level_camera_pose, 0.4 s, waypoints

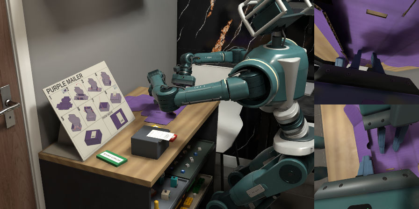R 110 671 1744, -20 86 -48, -92 0 38, 0. L 36 690 1747, 23 81 53, -91 -2 41, 29. Base. Camera 1489, 0 37 93, 100 1 0
R528668686480586452408500538000 L509673687523581553409498541029 B500500500

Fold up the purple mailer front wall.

R526672686479586452408500539005 L510677687523582552409499542030
